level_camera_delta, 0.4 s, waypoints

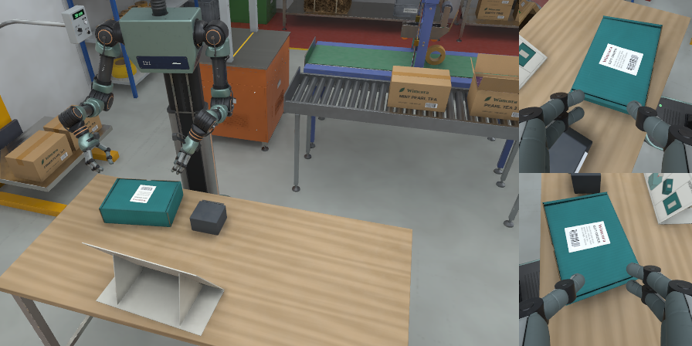R -694 1072 1446, 48 81 -34, -40 -14 -91, 49, tips 0 -34 146, 12 33 147, -12 33 147. L -383 1065 1414, -58 79 -18, -15 11 98, 51, tips 0 35 145, 12 -33 146, -12 -34 147. Base. Camera 1297, -2 62 78, 100 4 0

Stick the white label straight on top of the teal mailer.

R492494504501502502501t500499499i500500500m500500500 L500501500500500500501t500501500i500500500m500500500 B500500500
